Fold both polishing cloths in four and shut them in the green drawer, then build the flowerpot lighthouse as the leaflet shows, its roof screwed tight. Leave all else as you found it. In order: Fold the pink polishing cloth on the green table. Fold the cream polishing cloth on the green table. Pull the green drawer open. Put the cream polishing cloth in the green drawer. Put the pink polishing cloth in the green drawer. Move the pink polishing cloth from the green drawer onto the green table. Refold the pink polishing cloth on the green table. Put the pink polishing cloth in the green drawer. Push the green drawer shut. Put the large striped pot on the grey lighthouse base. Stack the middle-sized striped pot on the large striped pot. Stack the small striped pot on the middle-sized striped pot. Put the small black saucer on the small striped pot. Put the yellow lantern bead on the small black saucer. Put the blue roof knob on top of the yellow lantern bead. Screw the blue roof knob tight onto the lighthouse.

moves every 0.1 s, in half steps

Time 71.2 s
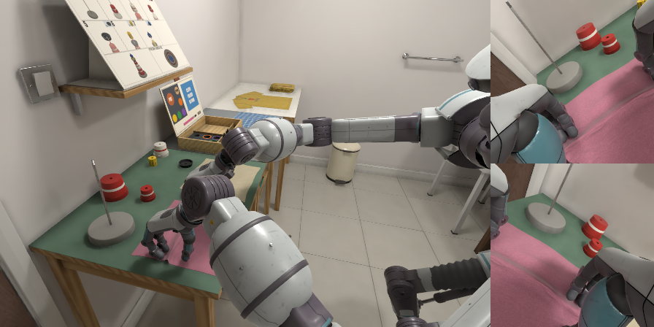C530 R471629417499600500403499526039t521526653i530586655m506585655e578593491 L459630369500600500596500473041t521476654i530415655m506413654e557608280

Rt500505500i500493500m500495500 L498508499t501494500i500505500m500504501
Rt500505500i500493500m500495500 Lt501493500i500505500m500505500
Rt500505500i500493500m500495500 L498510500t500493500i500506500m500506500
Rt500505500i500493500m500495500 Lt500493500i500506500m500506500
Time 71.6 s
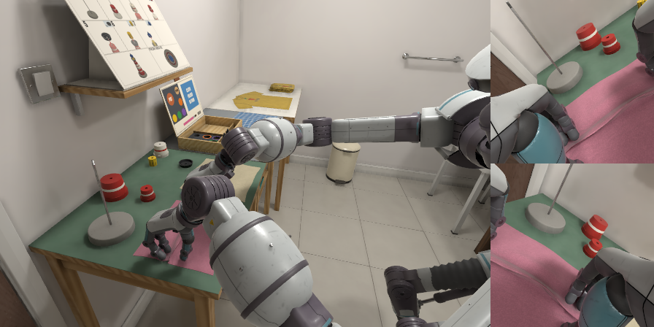C530 R471629417499600500403499526028t521531653i530579655m506579655e578593491 L459630369500600500596500473030t521471654i530421655m506419655e558608279

R500508500t500506500i500493499m500495500 Lt500493500i500506500m500505500
Rt500506500i500492499m500495500 Lt501493500i500506500m500505500
R498510500t500506500i500493500m500495500 Lt501492499i500506500m500505500
Rt500506500i500495500m500495500 L498510499t501492499i500506500m500505500
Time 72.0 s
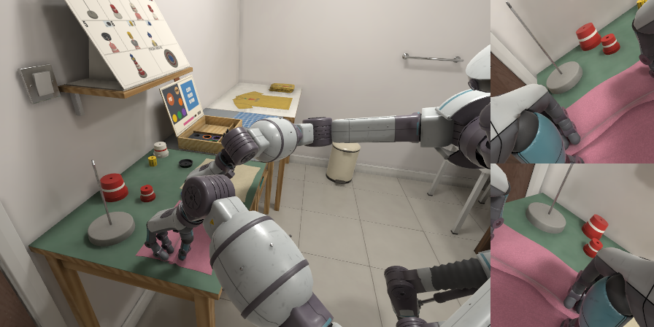C530 R471629417500600500403500526015t521536654i530570655m506573655e578593491 L459630369500600500596500473017t521465654i530428655m506426655e558608280

Rt500507500i500494500m500495500 Lt500492500i500506500m500505500
Rt500507500i500493500m500495500 Lt500494500i500507500m500505500
Rt500503499i500494499m500494499 Lt500494500i500507499m500505500
R499508502i500494499m500494500 Lt500499499i500508498m500506499
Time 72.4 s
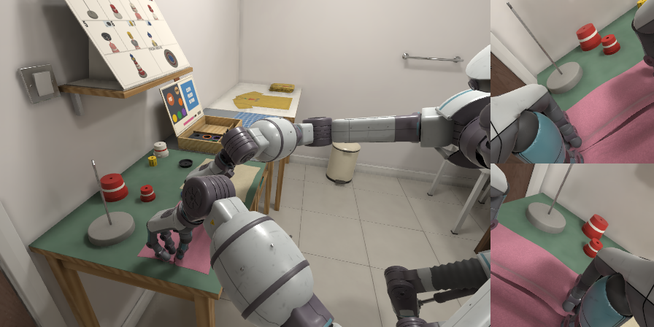C530 R471628417500600500403500526006t521539654i530565655m506567655e578593491 L459630369499600500596501473006t522458654i530434656m506431655e558608279

Rm500495500 Lm500506499
Rm500495500 Lm500506499
R500510500t500508498i499496498m500500499 Lm500505500
Rt501512498i499494498m500500499 Lt500497500m500500499
